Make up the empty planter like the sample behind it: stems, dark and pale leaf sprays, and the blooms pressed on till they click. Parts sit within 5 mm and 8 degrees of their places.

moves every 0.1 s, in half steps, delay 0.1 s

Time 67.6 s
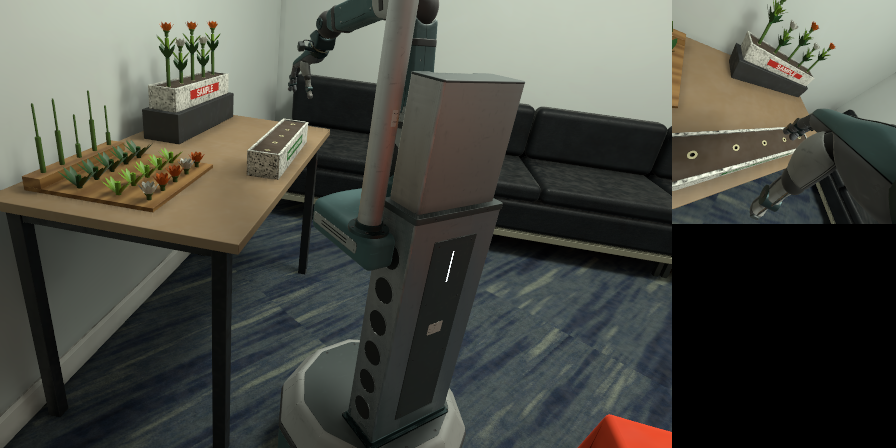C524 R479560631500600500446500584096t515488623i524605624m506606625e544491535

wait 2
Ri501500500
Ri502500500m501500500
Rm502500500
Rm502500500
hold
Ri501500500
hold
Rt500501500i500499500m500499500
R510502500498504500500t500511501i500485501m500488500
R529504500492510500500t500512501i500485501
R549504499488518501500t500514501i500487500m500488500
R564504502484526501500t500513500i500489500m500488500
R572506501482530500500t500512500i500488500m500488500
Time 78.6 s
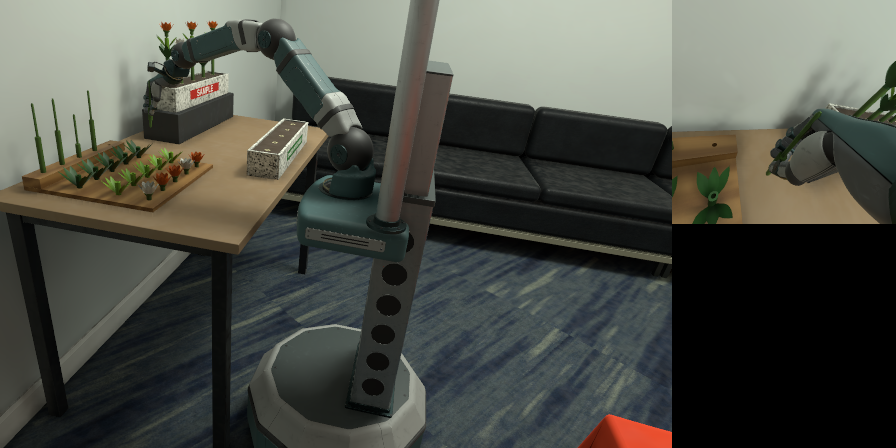C524 R362588631475596488440495580004t515535624i524552625m506557625e464519568

R604494555500516500500i498494498
R604498555500518498500
R607498556500518498500
R607498556500518498500
R606498554500518498500
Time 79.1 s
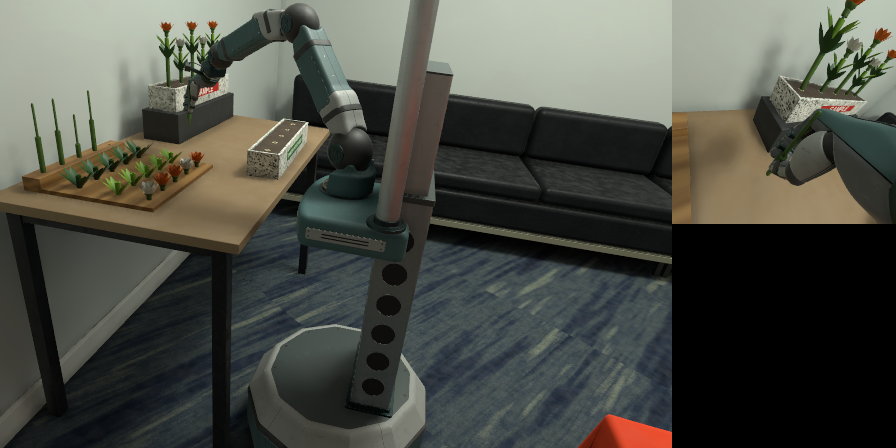C524 R392586646473596492455495589004t515535624i524553625m506557625e481507569

R606500554500520500500
R609500556500520500500
R609498556500520500500t501510497
R606498554500520498500t501512496
R606498554500520498500
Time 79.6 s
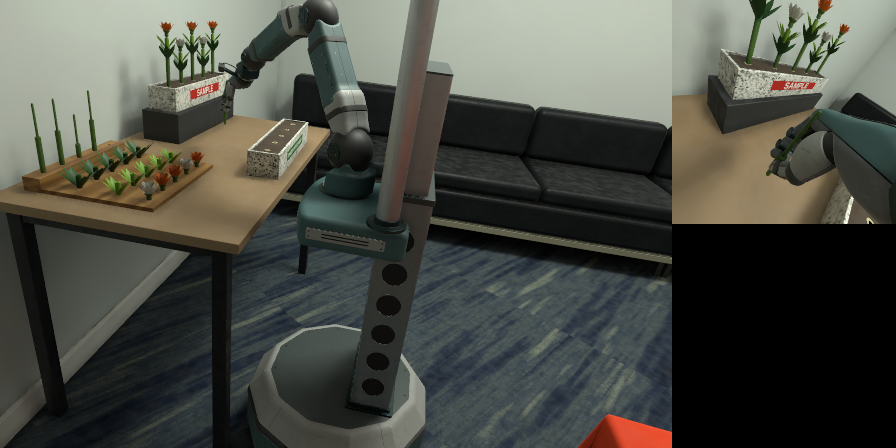C524 R419586660472596497472495596004t515535624i524553625m506557625e492503570

R606496554500520500500
R609496556500522500500
R608496554500520500500t501510498
R608498554500520498500t501509498i499495498m500495498
R608500552500520498500t501508498m500496498
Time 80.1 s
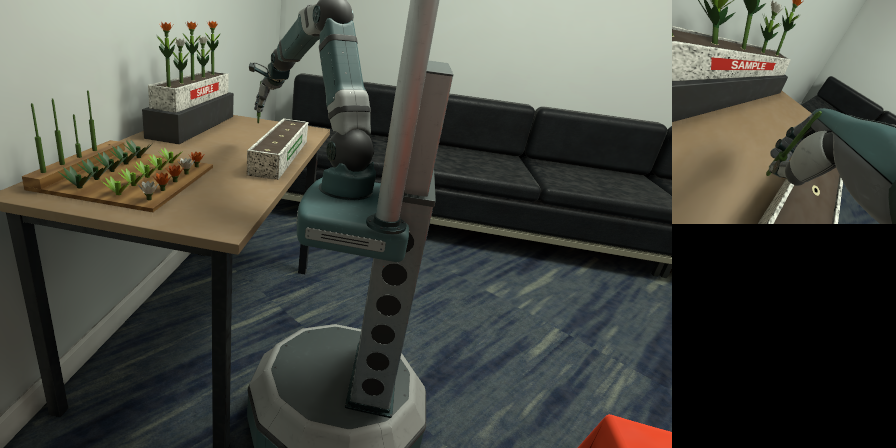C524 R446585675472596502490495599004t514535624i524552625m506557625e500502572

R599506548500518500500t501510497m500495498
R583508541502516500500t501509497
R560510532502512500500t501510497
R542508522500508500500t501508497m500496498
R525506513
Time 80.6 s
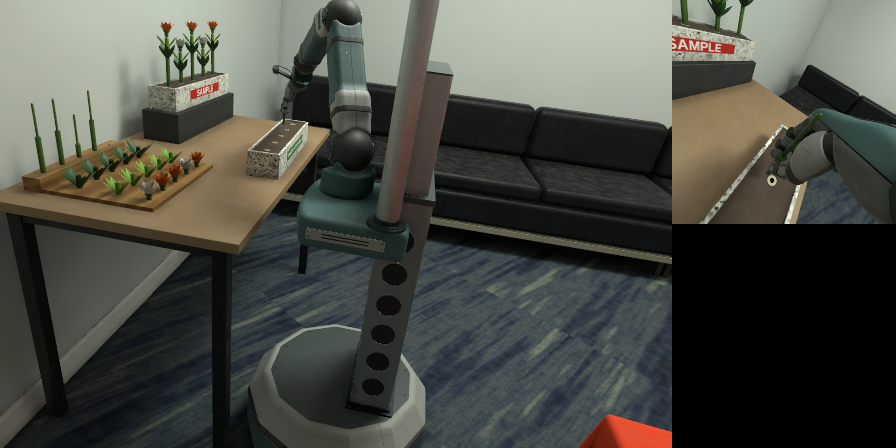C524 R463587684472596506503495600004t514535624i524552625m506557625e504502575

R516504507500502500500
R509502502
hold
hold
R500500500500500500500
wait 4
R498508498497496497500
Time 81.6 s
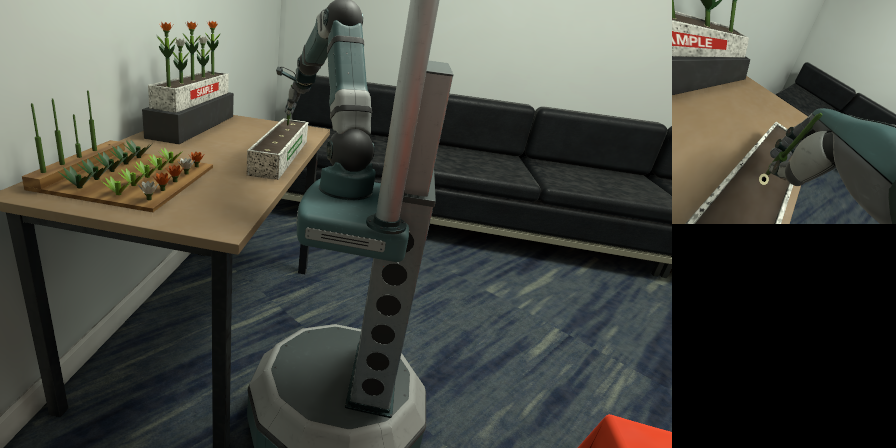C524 R466588685473596506504495600005t514535624i524552625m506557625e505503576

R497518497494494493500
R498522498
R498520500
R500516500
R500514498
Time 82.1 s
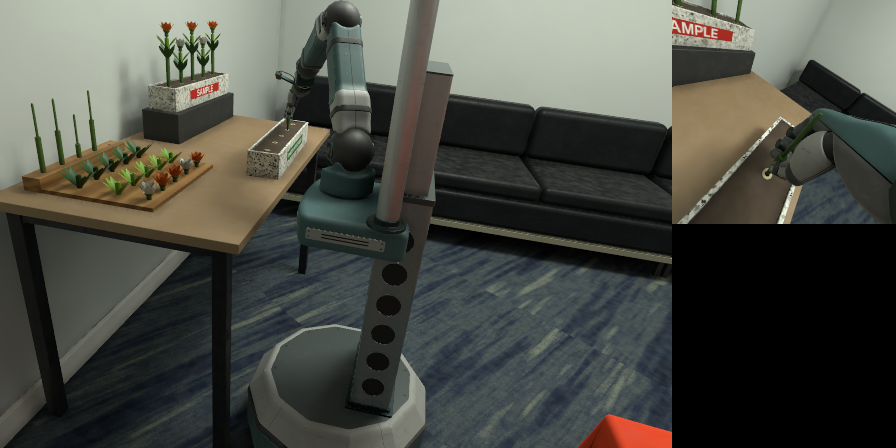C524 R466592685475597503501497600005t514535624i524552625m506557625e505504578

hold
hold
R500500500
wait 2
R500508500t501504499i499498499m500498499
R500518500t500501500i500499500m500499500
R500520500t500498500i500502500m500502500
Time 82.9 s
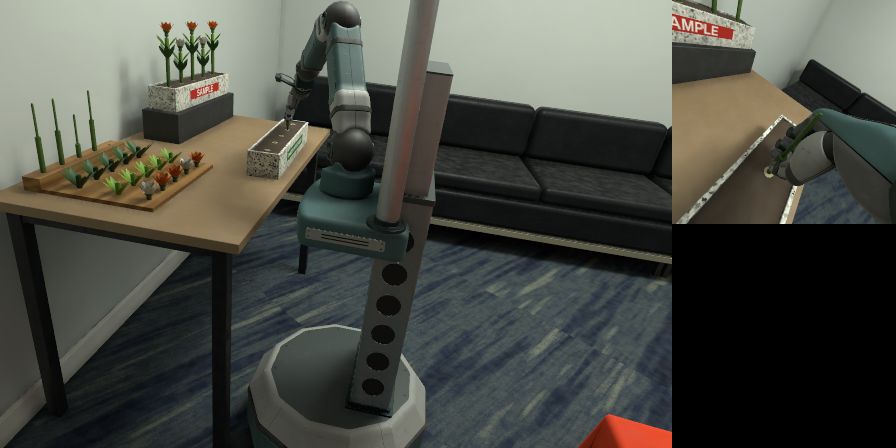C524 R466595684475597503501497600005t514534624i524553625m506557625e504505579

R500516500t500496500i500504500m500504500
R500508500t500490500i500517501m500511500
Rt501480500i500526499m500521500
Rt501486500i500520499m500516500
R504498499i499510499m500509500
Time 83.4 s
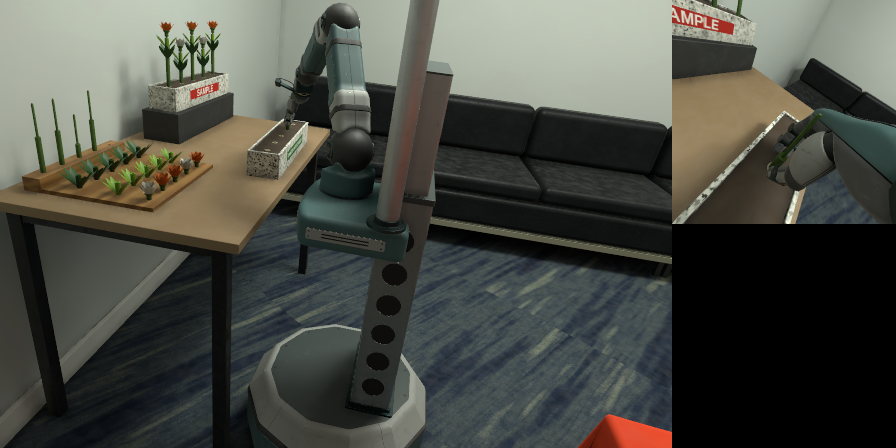C524 R466598685475597503501497600038t515520624i524573626m506573625e504506580

R520486500500504500500
R538472494500506500500
R545460472500506500500i500499500
R535458447
R504462423500496500500
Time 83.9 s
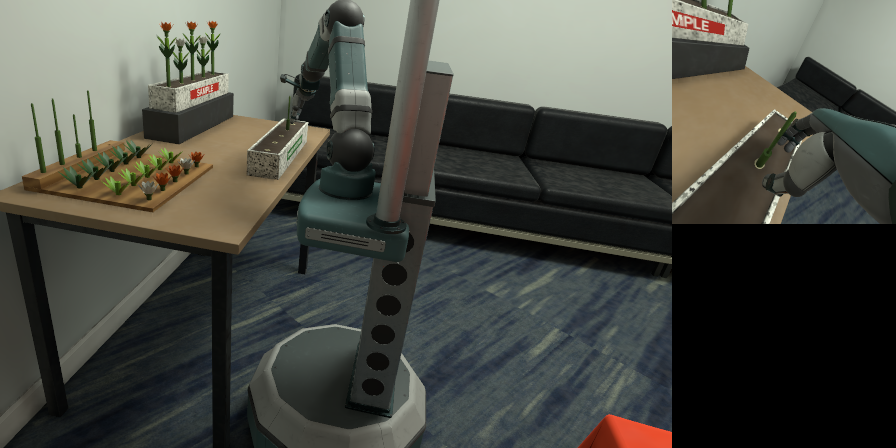C524 R473592681475597504505497600047t515516624i524578625m506577625e508500572

R470470412500490500500
R437482418500484500500
R416494426498478500500
R402502436498476498500
R397506443500476500500
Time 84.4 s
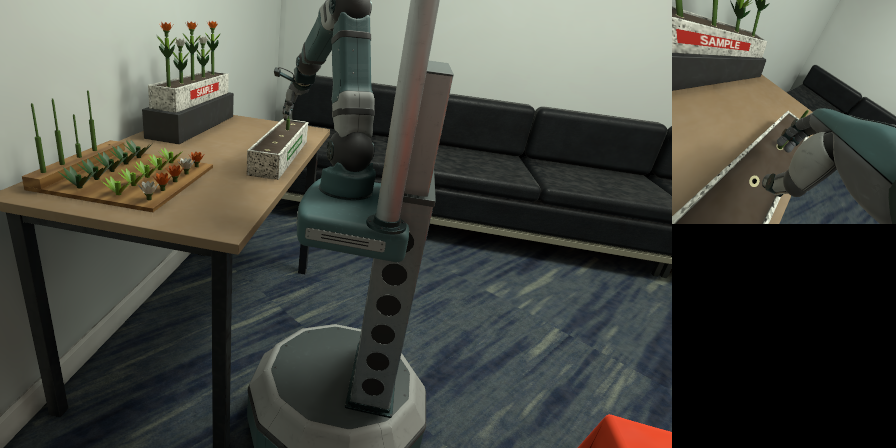C524 R461586660475597502493496600046t515516624i524577625m506577625e507495559

R392506446500476500500
R388508449500476500500
R389510451500476500500
R389512453500476500500
R389512453500478502500
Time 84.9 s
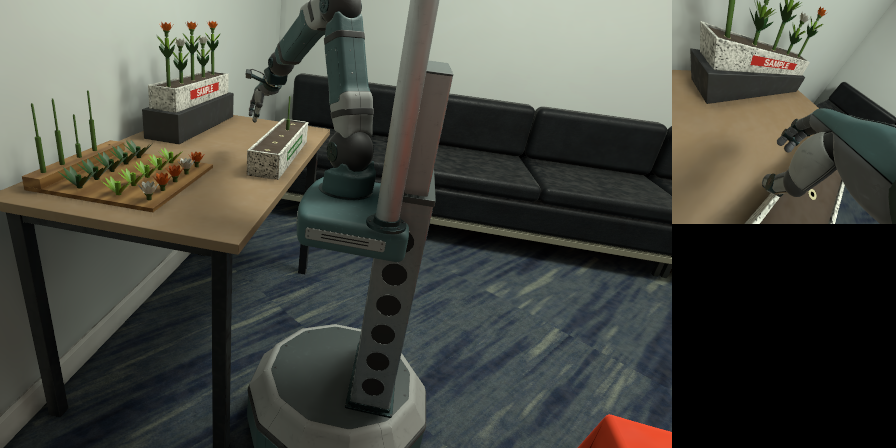C524 R437588648476597497473496596046t515516624i524577625m506577625e502496558

R387512453500478502500
R387512453500478502500
R388512455500478500500
R390510455500480502500
R391510452500480502500
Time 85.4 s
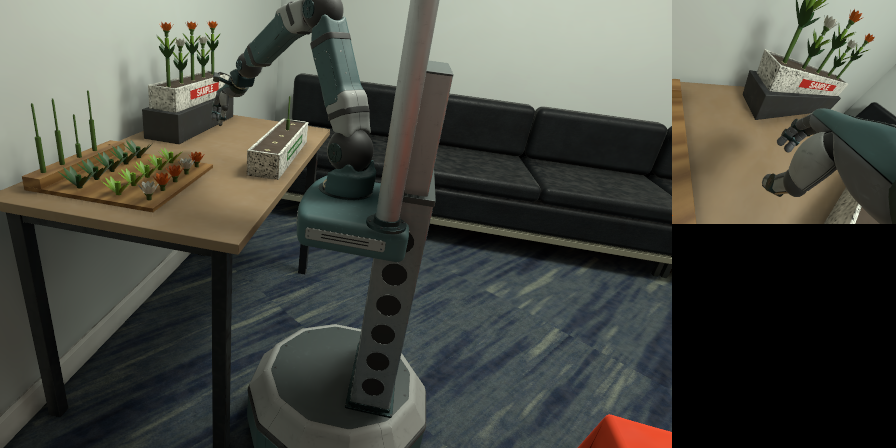C524 R406592635477597492452496588046t515516624i524577625m506577625e489501562

R391510450500480502500
R391510450500480502500
R391508452500482502500
R393506452500482502500
R393508452500484502500
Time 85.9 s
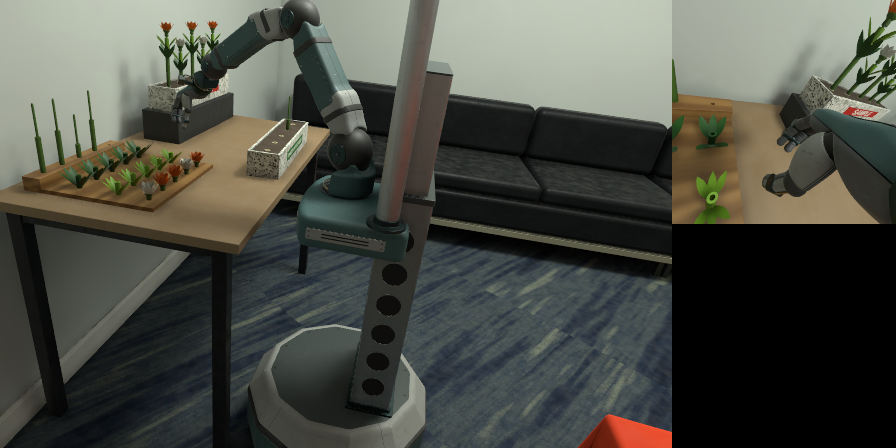C524 R381594624478597489439495579046t515516624i524577625m506577625e477507563

R393508452500484502500
R393510452500484502500
R393512452500486502500
R395514451500486502500
R399516451500486500500
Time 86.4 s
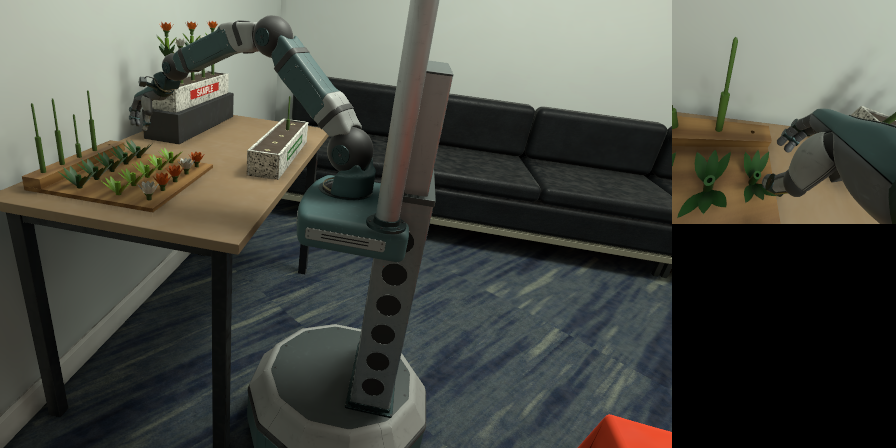C524 R354596612480597486428495570046t515516624i524577625m506577625e461519563

R410518454500488500500
R425520459500492502500
R446516469500494502500
R467512479500496502500
R481508488500498502500
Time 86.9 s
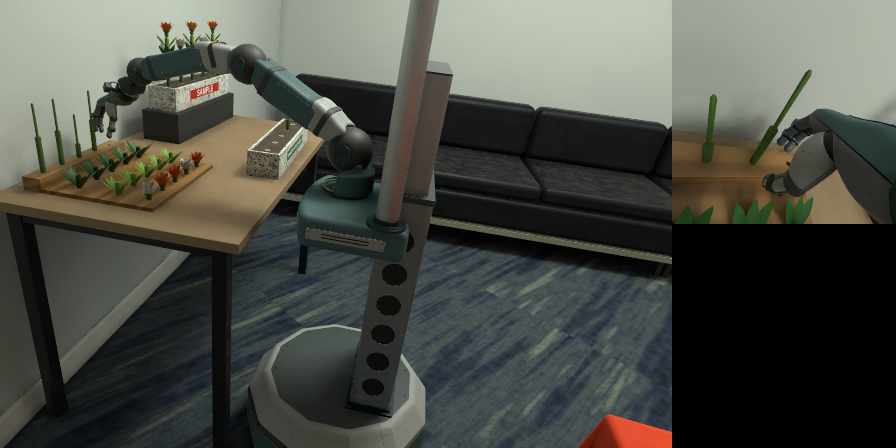C524 R333601601482597484422496562046t515516624i524577625m506577625e448536562

R490506492
hold
R498502498
hold
hold
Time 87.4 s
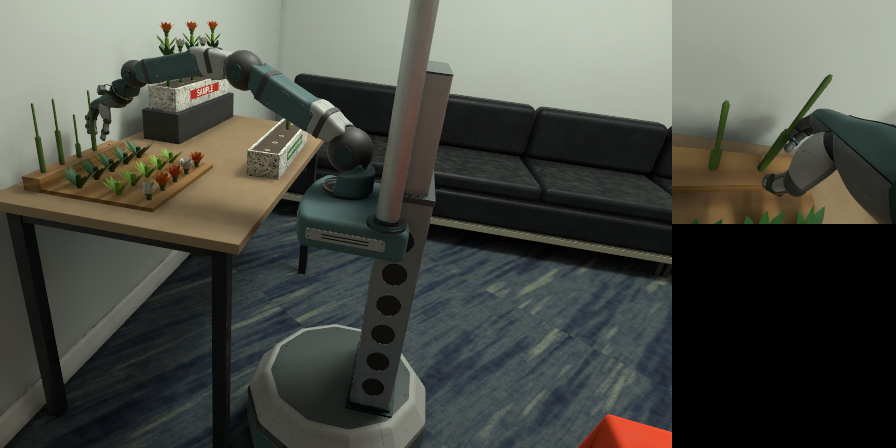C524 R330602599481597484421495561046t515516624i524577625m506577625e446539561

hold
R497512497t500505500i500496500m500495500
R492524493500498500500
R490526490t500505500i500496500m500495500
R489518488500498500500t500504500i500496500m500495500
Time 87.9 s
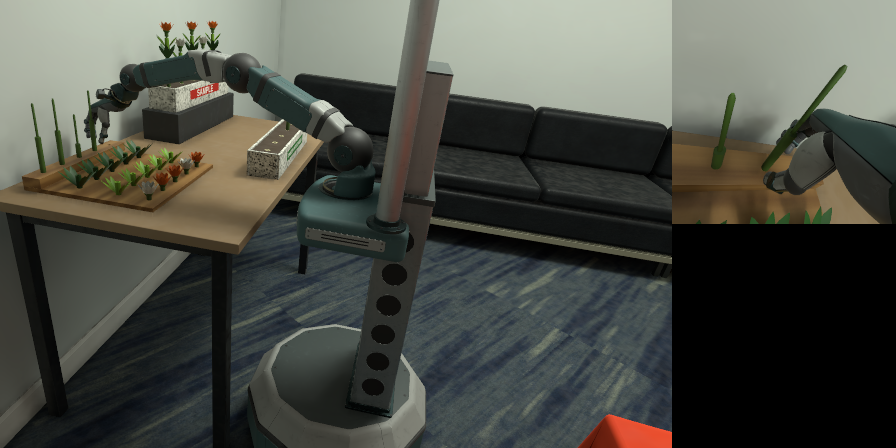C524 R329606598482597484421495561039t515520624i524574625m506573625e445541561

R494510491t500504500i500496500m500496500
Ri500496500m500495500
Rt500504500i500496500m500495500
Rt500504500i500496500m500495500
Rt500504500i500496500m500495500
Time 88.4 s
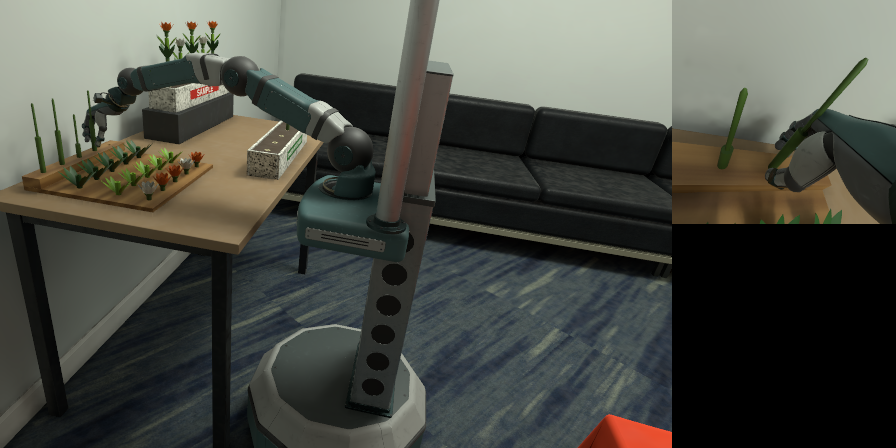C524 R328607597482597484420495560027t515525624i524568625m506566625e444543561

Rt500504500i500496500m500495500
Rt500504500i500496500m500495500
Rt500504500i500496500m500495500
Rt500504500i500496500m500495500
Rt499504500i500496500m500495500
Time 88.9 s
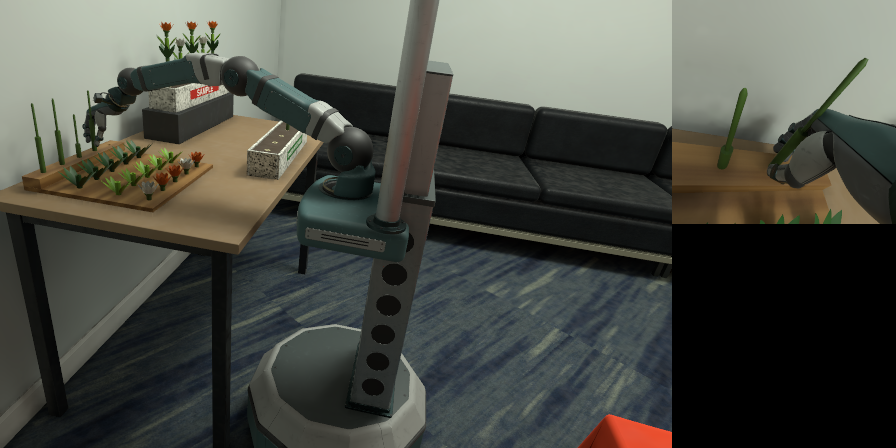C524 R328607597482597484420495560014t516531624i524562625m506558625e444543561

Rt499504500i500496500m500495500
R500496500t500502500i500496500m501500500
R500476500t500499500i500496501m500501500
R502452502i500496500
R518436508i500494500
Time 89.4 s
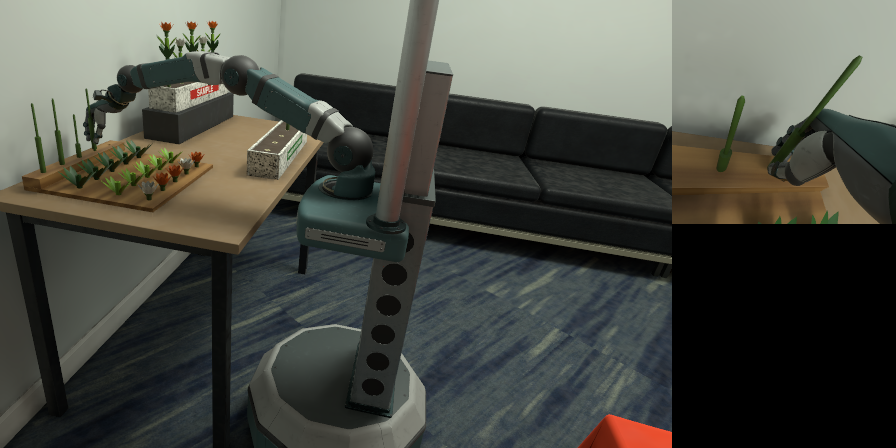C524 R327604597481597484420495560010t515532625i524556626m507557626e444542561

R539434518500504500500t500505499i500498499m500497499
R568440530500508500500t501510497i499497498m500495498
R589454540500510500500t501509498i499499498m500496498
R600466546500512500500i499497499
R603478547500514498500t501508498
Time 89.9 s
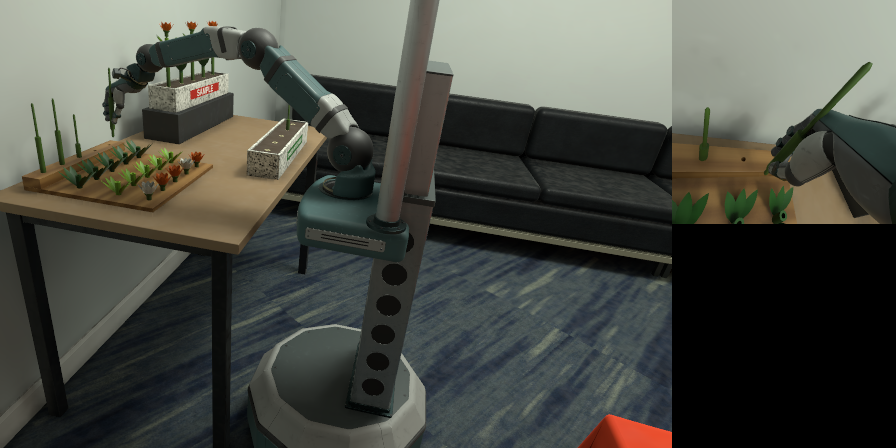C524 R343590604480597485424494565006t515534624i524555625m506555625e455525561

R605484549500514498500t501509497i499495498m500496498
R605488551500514498500t501510497i498494498m499495498
R605490551500516498500t501512497
R605492551500516498500t501513496i498493497m499494497
R605494551500516498500
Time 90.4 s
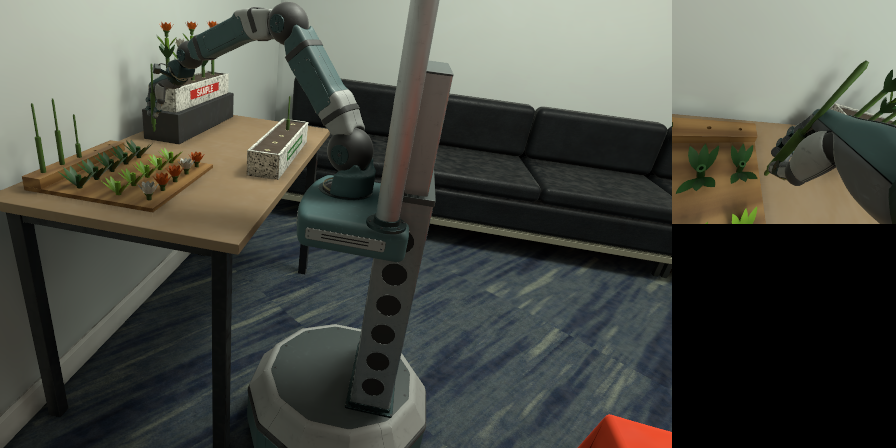C524 R373586618478597488435494576005t515535624i523555626m506555625e476507560

R605496551500516498500
R605498551500518500500
R608498552500518500500
R605498551500520498500
R606498552500520498500
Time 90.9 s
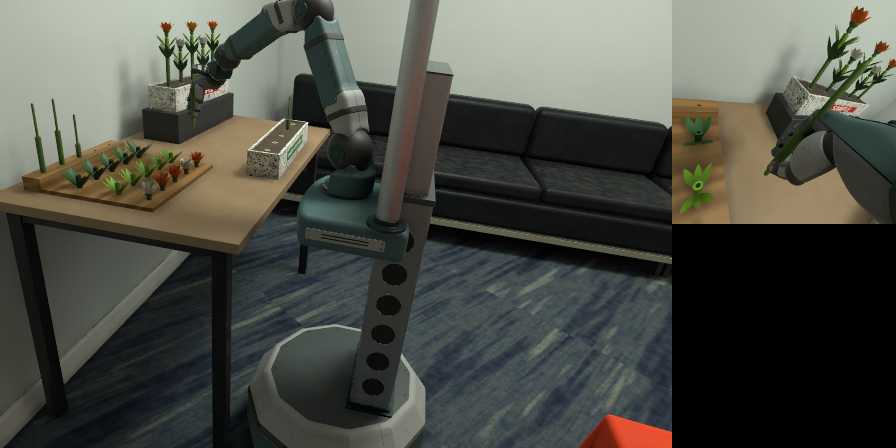C524 R397585629476597492447494584005t515535624i523555625m506555625e487500559

R608498552500520498500
R608498552500520498500
R608498552500522500500
R608500552500522500500
R608500552500522500500
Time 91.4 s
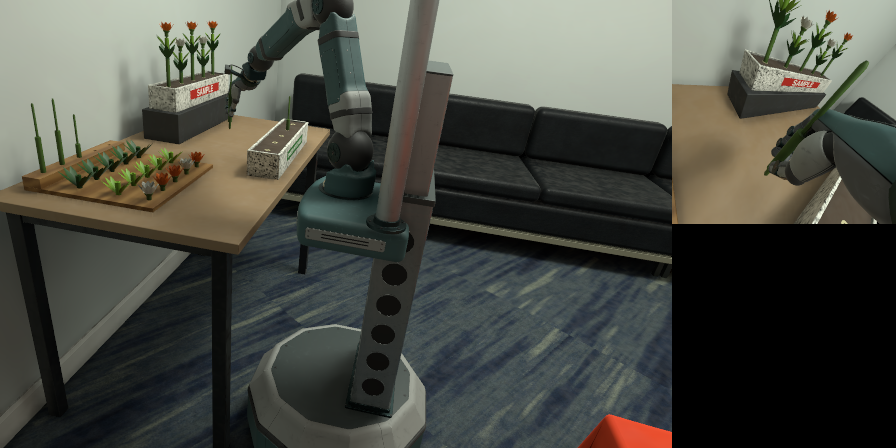C524 R424585642475597496464495593005t515535624i523555625m506555625e498496557

R608502552500522498500
R609504550500522498500
R607504550500524500500
R598508546500522500500
R582510539502518498500
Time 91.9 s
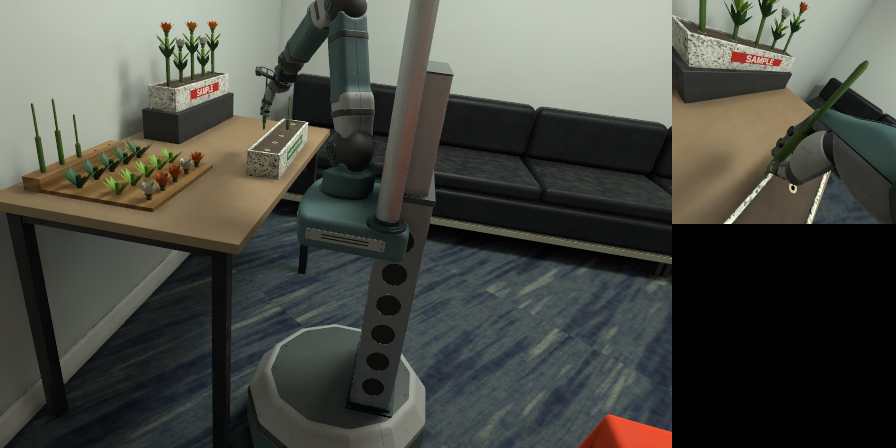C524 R451585655475597501484495599005t515535624i523555625m506555625e506495557

R562510529502512498500
R543508519500508500500
R525506511500506500500t500508497i499495498m500496498
R516502507
hold
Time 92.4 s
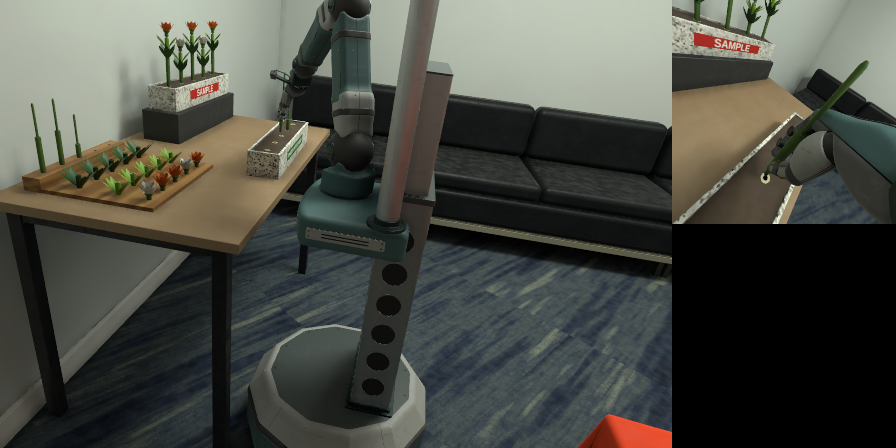C524 R462588661475597503493495600006t515534624i524555625m506555625e508495559

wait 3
R500500500
hold
hold
R500506500502498500500
R500512500505496497500
R498514500505494497500
R498512500503496497500
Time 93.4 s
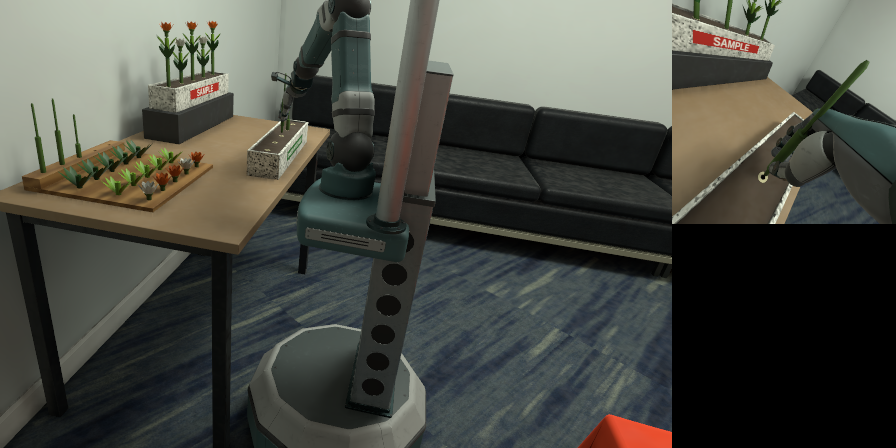C524 R463589661476597505492493599006t515534624i524555625m506555625e508495560

R500514500502498500500
R500516500
R500516500
R500514500
R500508500
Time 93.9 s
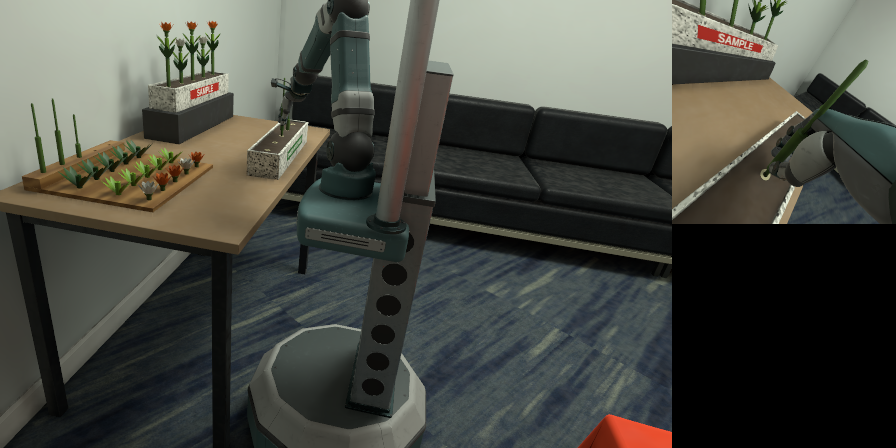C524 R463593661477597506490491599006t515534624i524554625m506555625e507496562

hold
hold
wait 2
R500510500t500505499i500498499m500498499
R500518500t500501500i500499500m500499500
R500520500t500498500i500502500m500502500
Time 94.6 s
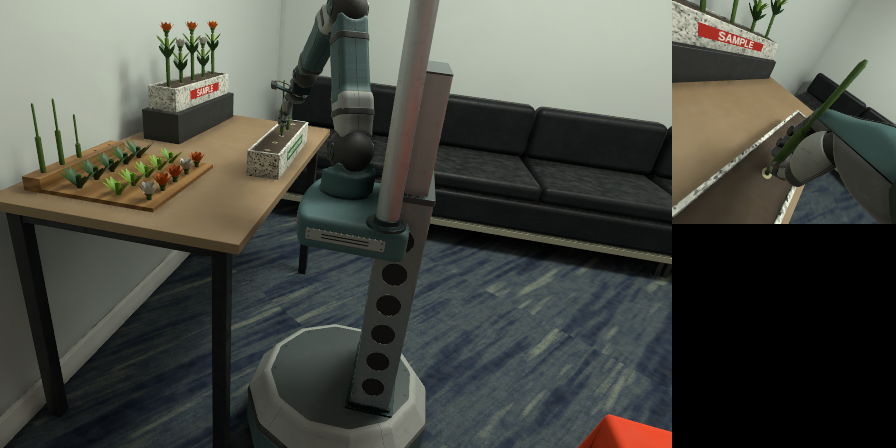C524 R463594661477597506490491599006t515534624i524555625m506555625e507496562

R500516500t500496500i500504500m500504500
Rt500489500i501513500m500514500
Rt500481500i500522500m500522500
Rt501487500i500518500m500517500
R504498501i499510500
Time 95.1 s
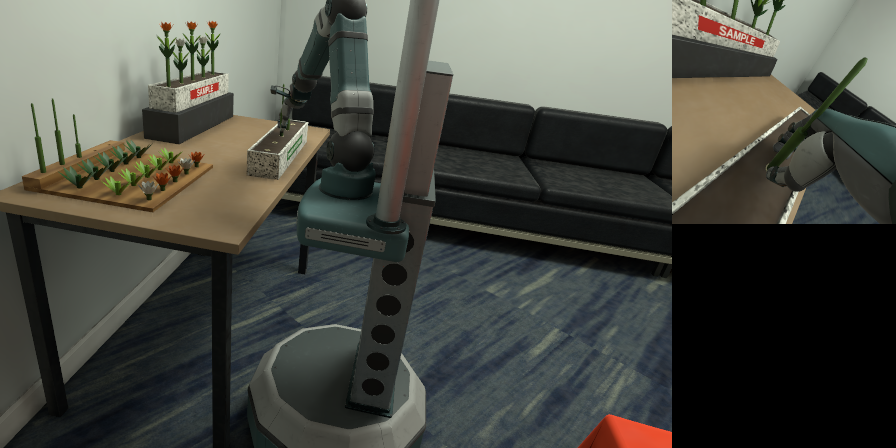C524 R463598661477597506490491599030t515523624i525567625m506568625e506497564

R521486502500504500500
R541472499500508500500
R548462477500508500500
R543456452
R514460425500498500500
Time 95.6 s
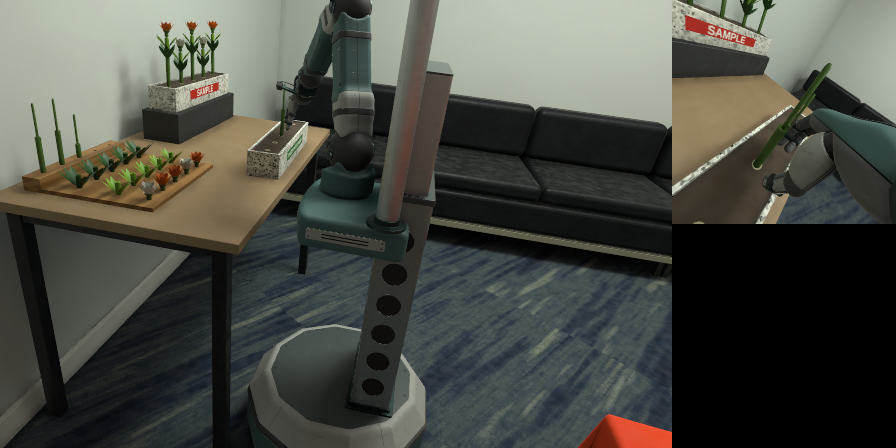C524 R471592658477597508494491599046t515516624i524577625m506577625e511493555

R483470412498490500500
R445484416498482500500
R418494426498476500500
R402502438498474500500
R394506446498474500500
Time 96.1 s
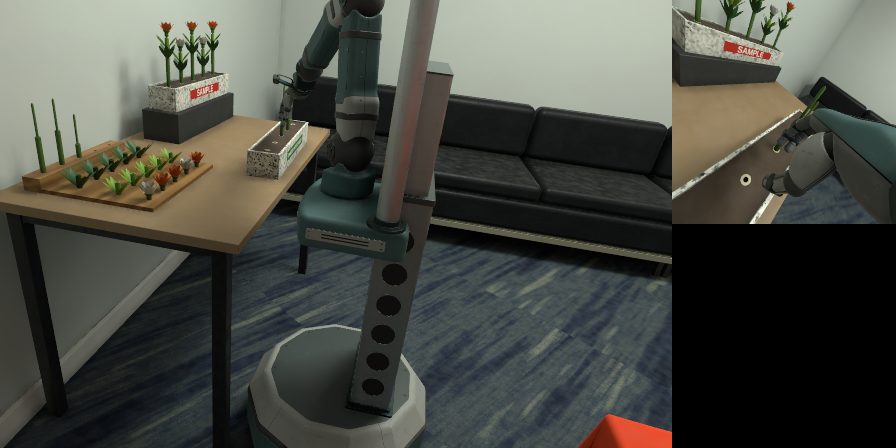C524 R461586638476597504481491598046t515516624i524577625m506577625e514491541

R387508451498474502500
R383510454498474502500
R383512454497476503500
R384512456497476503500
R384512456498476502500
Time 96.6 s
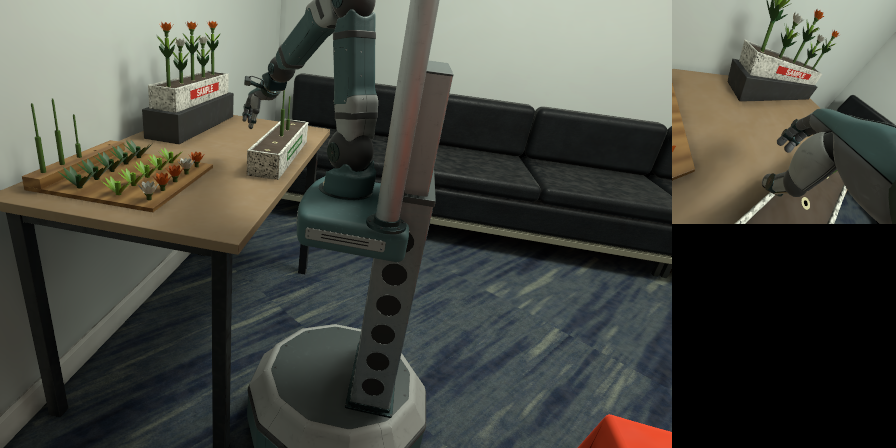C524 R436588627475597498462492592046t515516624i524577625m506577625e509492545

R384512456498478502500
R384512456498478502500
R384512456498480500500
R383512454498480500500
R383510454498482502500
